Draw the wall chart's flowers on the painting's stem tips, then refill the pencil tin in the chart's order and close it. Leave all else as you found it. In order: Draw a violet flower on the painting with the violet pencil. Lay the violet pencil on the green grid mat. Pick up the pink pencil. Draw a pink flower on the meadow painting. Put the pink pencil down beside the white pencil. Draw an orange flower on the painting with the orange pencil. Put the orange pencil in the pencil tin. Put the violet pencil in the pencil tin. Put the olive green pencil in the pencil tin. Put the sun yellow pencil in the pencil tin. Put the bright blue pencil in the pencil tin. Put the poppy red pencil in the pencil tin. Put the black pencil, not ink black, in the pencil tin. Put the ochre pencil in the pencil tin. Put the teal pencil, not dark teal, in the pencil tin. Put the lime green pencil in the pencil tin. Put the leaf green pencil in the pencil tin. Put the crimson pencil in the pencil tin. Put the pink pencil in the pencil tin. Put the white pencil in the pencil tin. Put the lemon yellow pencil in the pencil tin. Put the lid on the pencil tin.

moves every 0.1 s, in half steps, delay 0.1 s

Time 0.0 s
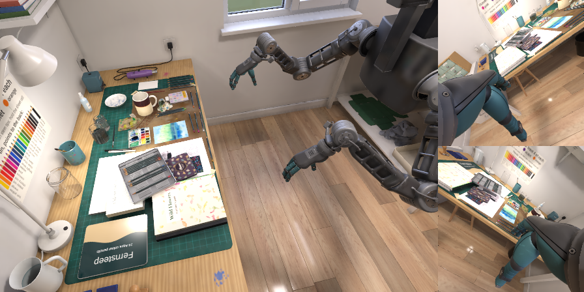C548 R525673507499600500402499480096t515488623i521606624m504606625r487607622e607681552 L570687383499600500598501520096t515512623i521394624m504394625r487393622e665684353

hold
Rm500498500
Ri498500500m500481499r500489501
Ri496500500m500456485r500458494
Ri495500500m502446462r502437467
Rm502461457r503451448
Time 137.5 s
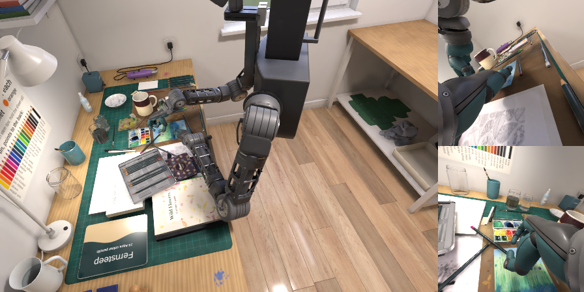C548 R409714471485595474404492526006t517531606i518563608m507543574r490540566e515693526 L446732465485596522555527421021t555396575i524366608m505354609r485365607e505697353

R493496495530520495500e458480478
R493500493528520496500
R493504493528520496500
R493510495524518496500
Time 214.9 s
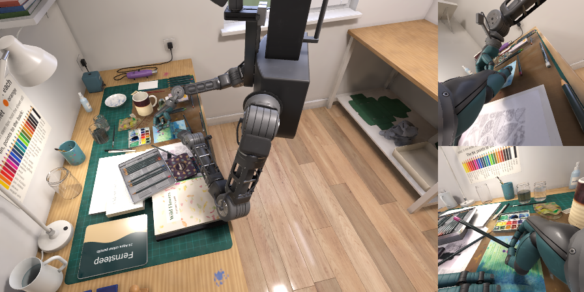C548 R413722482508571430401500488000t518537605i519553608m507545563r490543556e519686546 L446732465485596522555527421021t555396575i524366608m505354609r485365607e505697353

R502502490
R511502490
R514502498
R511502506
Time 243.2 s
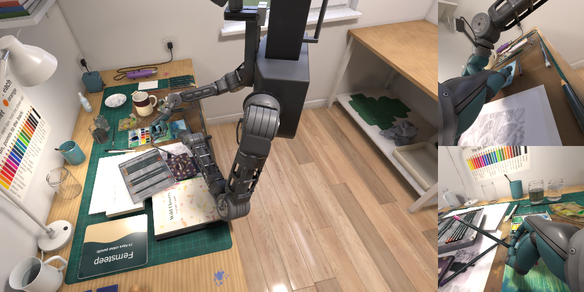C548 R411722464509571430401501488000t518537605i519553608m507545563r490543556e515688537 L446733465484596522555527421021t555396575i523366607m505353609r485364607e505697353

R513502492
R515502504
R509502509 L509524493
R499502508 L507526493
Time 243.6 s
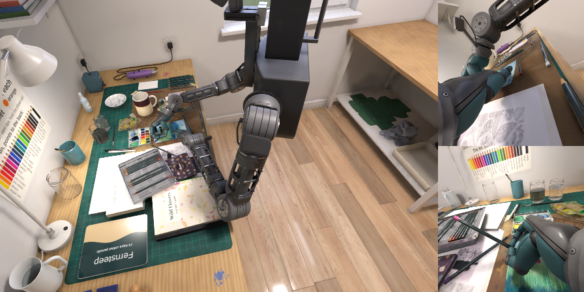C548 R413722464509571430401501488000t518537605i519553608m507545563r490543556e516689538 L446733465484596522555527421021t555396575i523366607m505353609r485364606e505697353

R494502501
R495500497 L507524493
R501502494
R505502493
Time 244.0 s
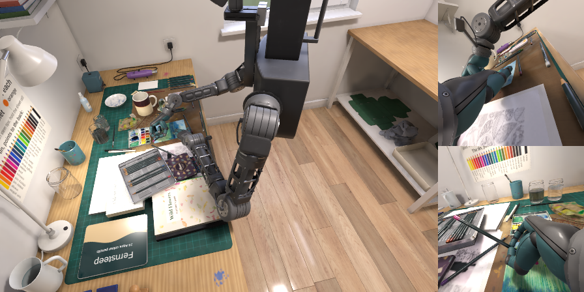C548 R411722464509571430401501488000t518537605i519553608m507545563r490543556e515688538 L446733465484596523555528421021t555396575i523366607m505353609r485364606e505697353

hold
R506502499 L507526493
R506502501
R503502504
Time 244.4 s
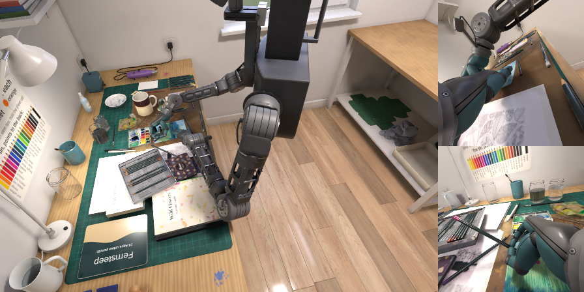C548 R412722464509571430401501488000t518537605i519553608m507545563r490543556e516688538 L446733465484596522555527421021t555396575i523366607m505353609r485364606e505697353

hold
R500500498
hold
R504502497
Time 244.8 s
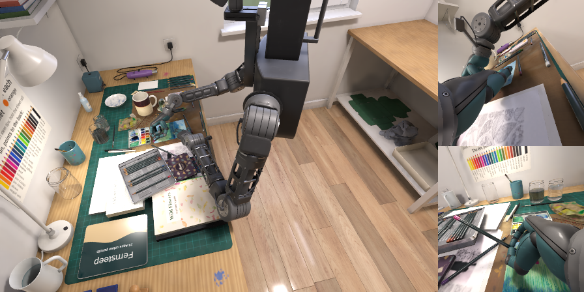C548 R412722464509571430401501488000t518537605i519553608m507545563r490543556e515688538 L446733465484596523555528421021t555396575i523366607m505353609r485364606e505697353

R506500499
R506498499
R504494499 L507524493
R504490499
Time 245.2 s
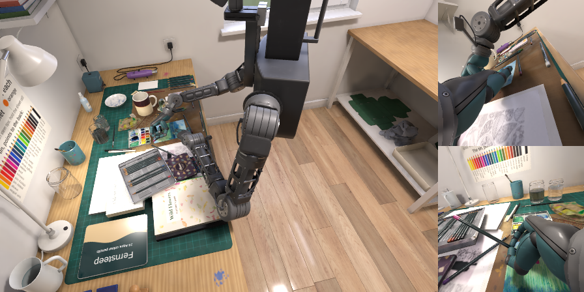C548 R412721464509571430401501488000t518537605i519553608m507545563r490543556e516688538 L446733465484596522555527421021t555396575i523366607m505353608r485364606e505697353

R502490498
R502494498
hold
hold
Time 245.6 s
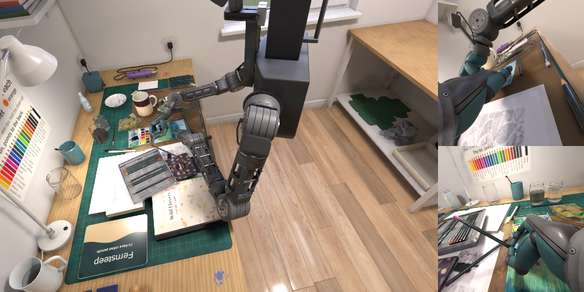C548 R412720464509571430401501488000t518537605i519553608m507545563r490543556e515688539 L446733465484596522555527421021t555396575i523366607m505353609r485364606e505697353

hold
hold
R496490503
R485480508 L509524491
R463472522
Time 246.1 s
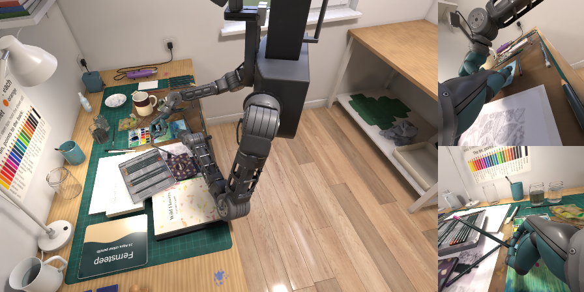C548 R411718465509571430401501488000t518537605i519553608m507545563r490543556e514687539 L446733465484596522555527421021t555396575i523366607m505353609r485364607e505697353

R446472533498498502500
R441476536498496502500 L507524493
R446482533
R459486525
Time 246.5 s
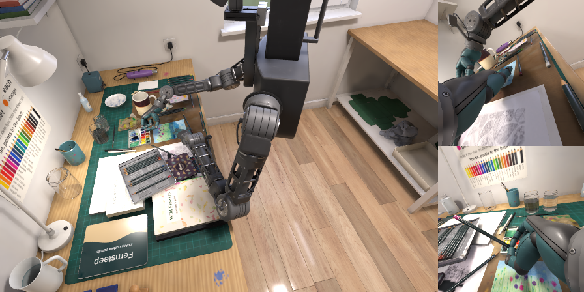C548 R398712473510570430401500486000t518537605i519553608m507545563r490543556e505682536 L446733465484596522555527421021t555396575i523366607m505353609r485364607e505697353

R474492516
R491498505
hold
hold
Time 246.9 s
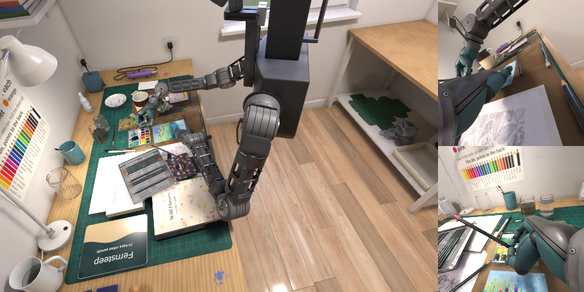C548 R395711474509571430401499486000t518537605i519553608m507545563r490543556e502680535 L446733465485596521555526421021t555396575i523366607m505353609r485364607e505697353

hold
R506488501502498500500
R515474506504498499500
R539472518512498502500e524492547
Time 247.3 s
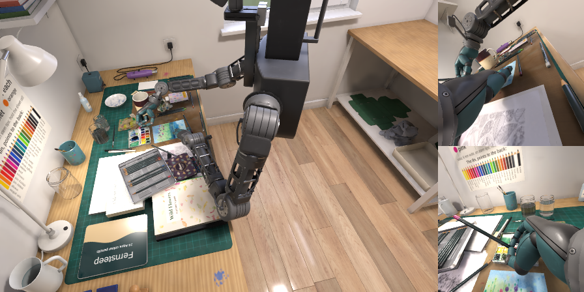C548 R396708475510572431401500486000t518537605i519553608m507545563r490543556e503679537 L446733465485596522555527421021t555396575i523366607m505353609r485364607e505697353

R567480530521496503500
R587486539527492504500 L507522493
R596490542531492503500
R598494543531492505500 L507524493
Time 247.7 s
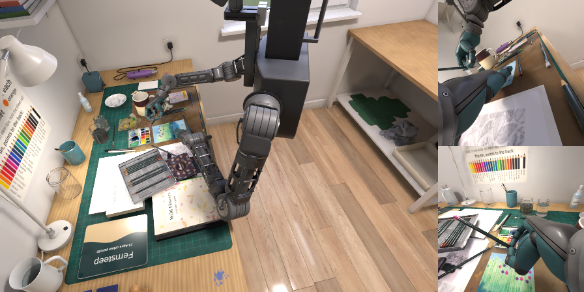C548 R412705483510584446402500482000t518537605i519553608m507545563r490543556e514678552 L446732465485596522555526421021t555396575i523366607m505353609r485364607e505697353

R598498543531492505500
R598502541531492505500
R598504541531492505500
R598510541531492505500
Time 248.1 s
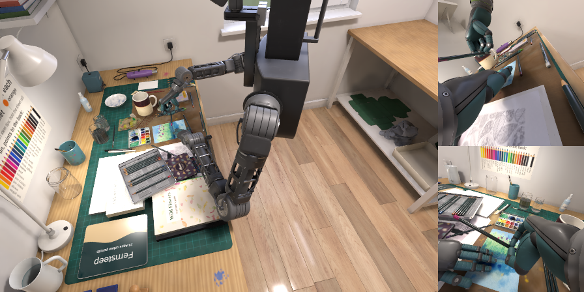C548 R432705494507594467403499477000t518537605i519553608m507545563r490543556e529673565 L446732465485596522555526421021t555396575i523366607m505354609r485364607e505697353

R598518541529492506500
R591534538527494504500
R578550534525494504500
R552564520517496503500
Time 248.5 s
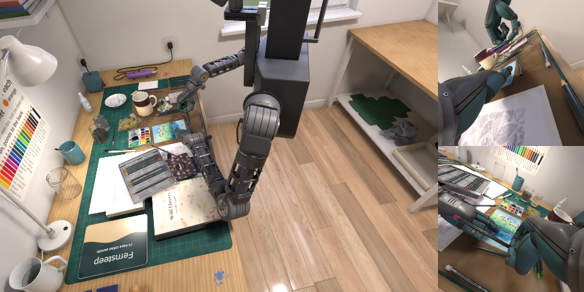C548 R452714504503599489404500472000t518537605i519553608m507545563r490543556e543667573 L446733465485596522555527421021t555396575i523366607m505353609r485364607e505697353

R524568508506498501500
R508558501 L507522491
R504538499
R502518500
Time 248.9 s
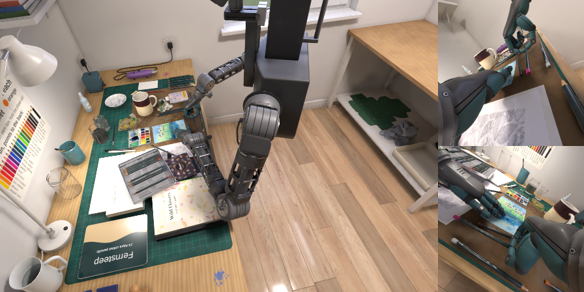C548 R453724504503599490404500472000t518537605i519553608m507545563r490543556e547669573 L446732465485596522555526421021t555396575i523366607m505354609r485364607e505697353

L507524493
R502502498
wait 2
Rt502515491i502487492r500501500
Rt502512493i502490494
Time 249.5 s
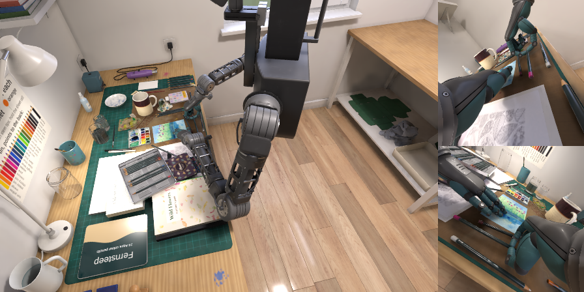C548 R453724504503599490404500472000t518537605i519553608m507545563r490543556e547669572 L446733465485596522555527421021t555396575i523366607m505353609r485364607e505697353

Rt501510494i501491495
R504504497500500502500t501509495i501492496
R504506497t501508495i499493496
R504508497i498494496
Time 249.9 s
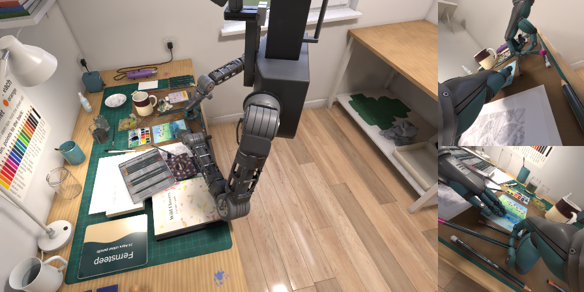C548 R453725504502599490404500472000t517537606i519553608m507545563r490544556e547669572 L446733465485596522555527421021t555396575i523366607m505353609r485364607e505697353

R502508500t502507496i501494497
R502510500i501495497
R502510500
R504510497t502506496
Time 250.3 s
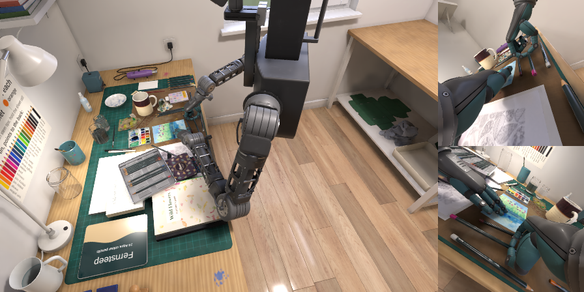C548 R453726504502599490404500472000t518537605i519554608m507545563r490544556e547670572 L446733465485596522555527421021t555396575i523366608m505354609r485365607e505697353

R504508499 Li500511508
R504510499t501506497
R504500499
Ri501496499
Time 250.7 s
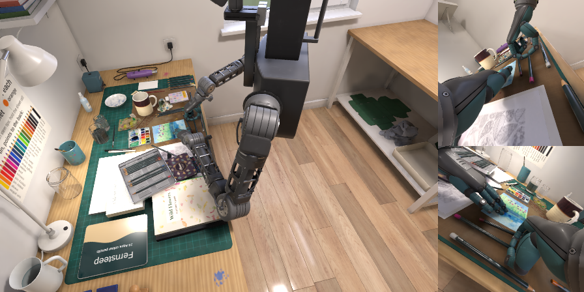C548 R453727504502599490404499472000t518536605i519553607m507545563r490544556e548670572 L446732465485596522555527421020t555396575i523367608m505354609r485365607e505697353

hold
hold
hold
hold
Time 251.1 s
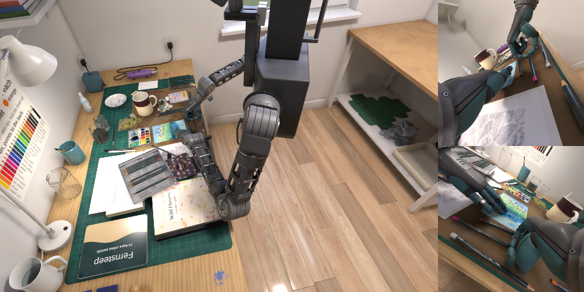C548 R453727504502599490404500472000t518537605i519554608m507545563r490544556e548670572 L446732465484596522555527421020t555396575i523367608m504354610r485365608e505697353

hold
hold
hold
hold
